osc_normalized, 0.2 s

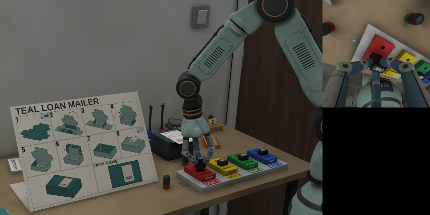R 341 77 78, -16 -13 -98, -42 -89 19, 19, tips 0 -16 146, 15 9 146, -17 9 146. Base. Camera -263 1409 702, 47 -83 -30, -86 -51 5

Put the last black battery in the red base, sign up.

[-0.004, 0.003, -0.021, 0.004, 0.025, 0.000, 0.95, 0.000, 0.000, 0.000, 0.000, 0.000, 0.000, 0.000, 0.000, 0.000, 0.000, 0.000, 0.000]
